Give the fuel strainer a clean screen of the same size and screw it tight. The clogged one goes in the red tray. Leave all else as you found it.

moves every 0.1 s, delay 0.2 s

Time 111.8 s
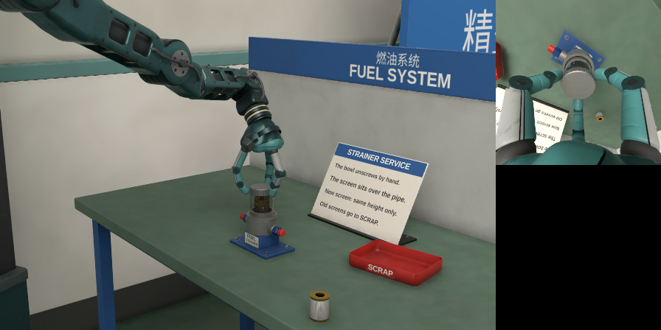C515 R512608611500600500436500577055t500464652i531518652m469518652e462532574

Rt500503499i496497498m503498499
Rt500511497i486492495m513493496
Rt500519494i477487490m521488491
R500500501500495500500t500520493i475486489m523486489
R500500501500485500500
R500499501500474500500
R500499501501464500500m522487490
R500500501501457500500
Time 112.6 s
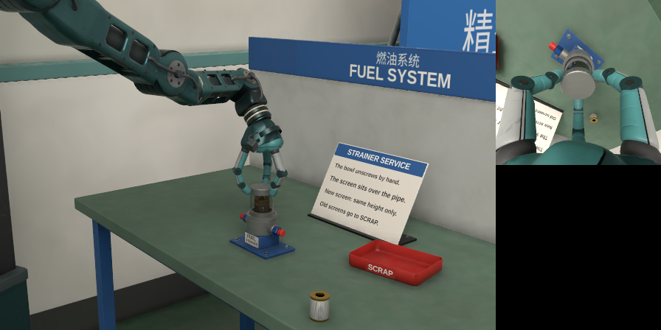C515 R512608611500600499425500567050t500466652i529517652m472516651e461537572

R500499501500455500500
R500499501500456500500
R500500501501456500500
R500499501501455500500
R500500500500455500500
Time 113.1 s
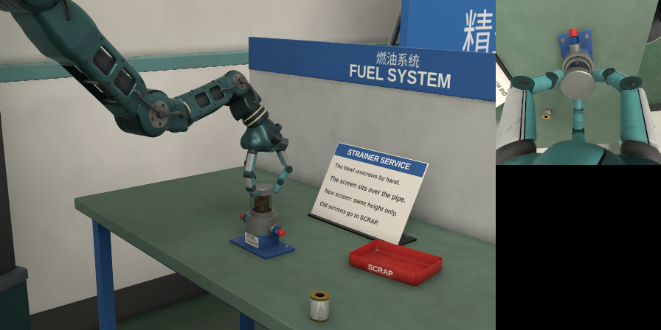C515 R512608611500600499400500493050t500467652i529517652m472516651e453555560

R500499500500466500500
R500497500501484500500
hold
hold
hold
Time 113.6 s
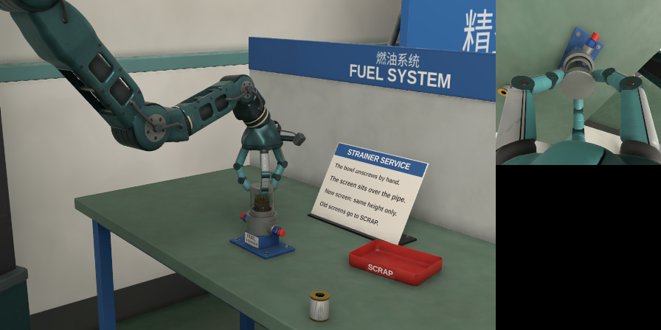C515 R512607611500600500420500440050t500467652i529516652m472516651e453560553

hold
R500487499
R500475499
R500468500
R500469498499501500500
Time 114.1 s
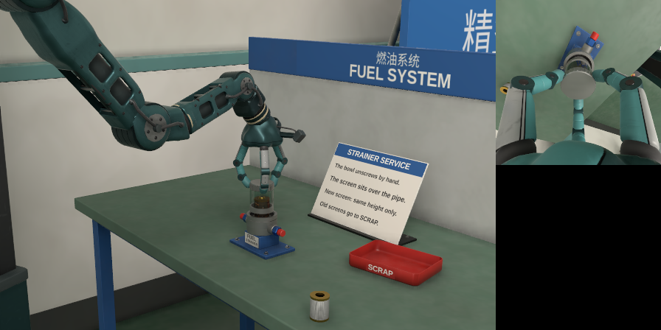C515 R512604611500600500420500441050t500467652i529516652m472516651e453560553

R500475486499506500500
R501485472500510500500
R502501460500513501500
R502513454500515501500
R501521454500515500500
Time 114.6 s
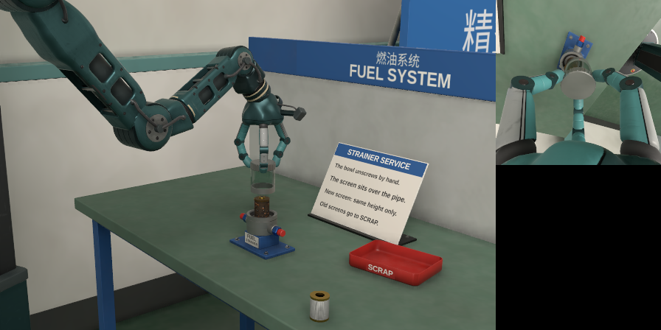C515 R512592603501600500414501449049t500467652i529516652m472516651e454560552

R501525460500514500500
R501530469499511500500
R501534478499508500500
R501536486499505500500
R500535492500503500500
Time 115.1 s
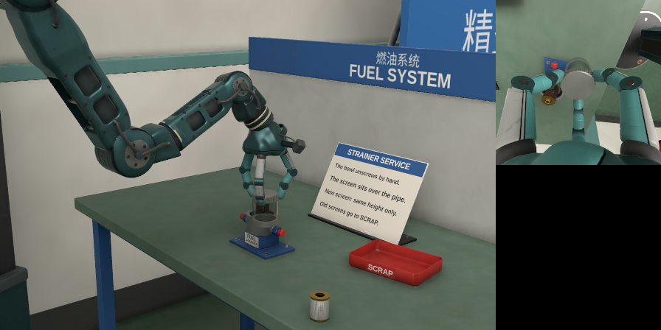C515 R513605582500600500404500472049t500467652i529516652m472516651e448569539

R500531496
R499525498
R500513500
R500504501
hold
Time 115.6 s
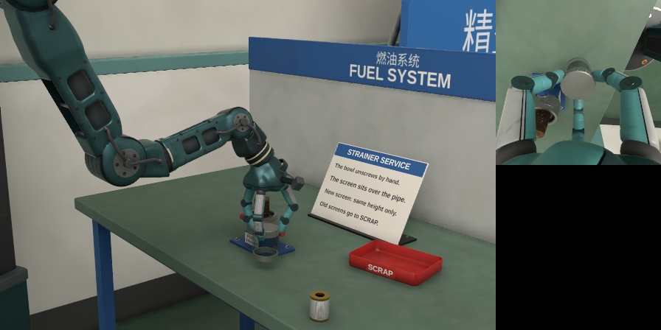C515 R513622579500600500403500476049t500467652i529516652m472516651e444572535

hold
R499504500
R499509500
R500511499i477485490m522486490
R500509500
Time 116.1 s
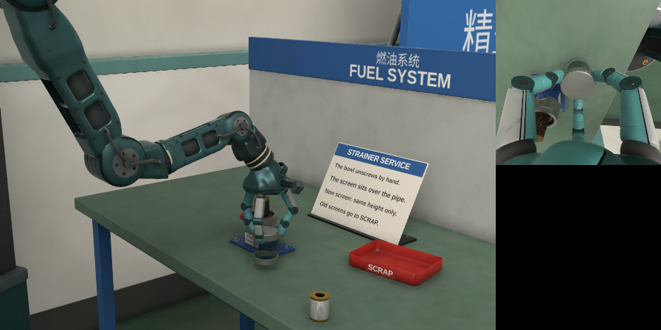C515 R513624579500600500403500476049t500467652i529516652m472516651e444572535

R500506500i477485490m522486490
R500504500i477485489m522486490
R500502500i477485489m522486490
Ri477485489m522486490
Ri477485489m522486490
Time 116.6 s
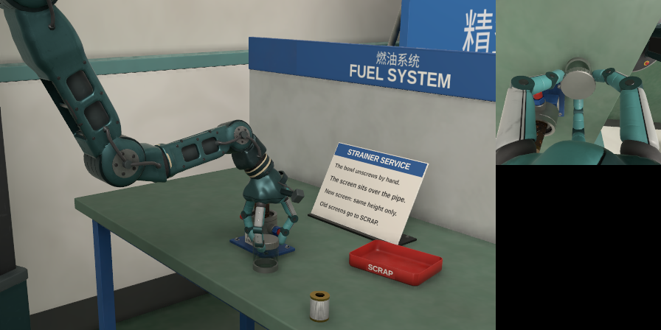C515 R514628579500600500403500476049t500467652i529516652m472516651e444572535

Ri477485489m522486490
R500501499t500514495i482489493m517489493
Rt500505498i494496498m506496498
R499500500500501500500t500499500i501500500m499500500
R499500500500502500500t500499500
R500498500t500499500i501501500m499501500
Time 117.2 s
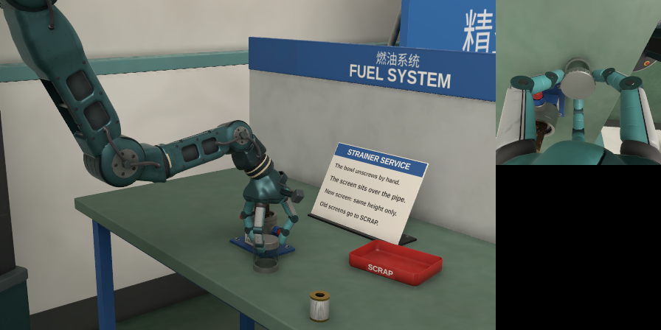C515 R514628579500600500403500476051t500466652i529517652m471517652e444572534

R500486500t500498500i502501500m498501500
R500472502t500494500i505503500m495503500
R500463509500499500500t500493500i507504500m493504500
R500461519499496500500
R499468532499493500500i503502500
